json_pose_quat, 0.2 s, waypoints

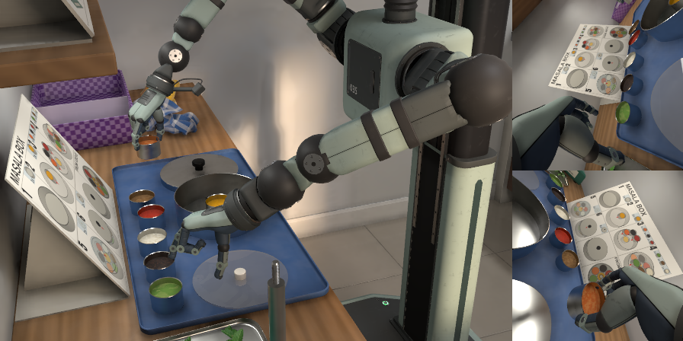R 561 -210 123, 5 -9 -99, 86 50 0, 34, tips 13 8 105, 13 72 105, 5 38 53, -9 35 47. L 562 282 112, 34 4 -94, -75 61 -24, 47, tips 13 2 104, 13 -80 105, 5 -36 62, -8 -34 55. Base. Camera 691 1056 655, -26 -86 -44, -95 31 -4
{"right": {"position": [0.561, -0.210, 0.123], "rotation": [0.046, 0.497, 0.866, -0.027], "gripper": 0.034, "thumb": [0.013, 0.008, 0.105], "index": [0.013, 0.072, 0.105], "middle": [0.005, 0.038, 0.053], "ring": [-0.009, 0.035, 0.047]}, "left": {"position": [0.562, 0.282, 0.112], "rotation": [0.164, -0.437, 0.883, -0.057], "gripper": 0.047, "thumb": [0.013, 0.002, 0.104], "index": [0.013, -0.080, 0.105], "middle": [0.005, -0.036, 0.062], "ring": [-0.008, -0.034, 0.055]}, "base": [0.000, 0.000, 0.000]}

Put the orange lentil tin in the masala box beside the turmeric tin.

{"right": {"position": [0.535, -0.162, 0.123], "rotation": [0.044, 0.497, 0.866, -0.030], "gripper": 0.019, "thumb": [0.014, 0.019, 0.104], "index": [0.014, 0.061, 0.105], "middle": [0.005, 0.038, 0.052], "ring": [-0.009, 0.035, 0.048]}, "left": {"rotation": [0.164, -0.437, 0.882, -0.057], "thumb": [0.013, 0.001, 0.104], "middle": [0.005, -0.037, 0.063], "ring": [-0.008, -0.033, 0.056]}}
